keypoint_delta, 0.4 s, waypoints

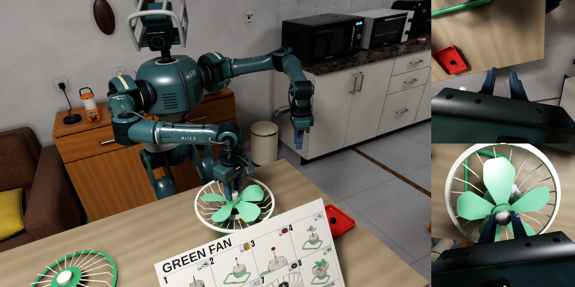R 4 591 668, 0 100 -1, -68 0 -73, 31. L 258 563 885, 0 100 0, 6 0 100, 28. Base. Camera 759, -4 52 85, 100 9 0

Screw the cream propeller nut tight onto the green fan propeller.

R499501499486499463516500539 L500501500 B500500500
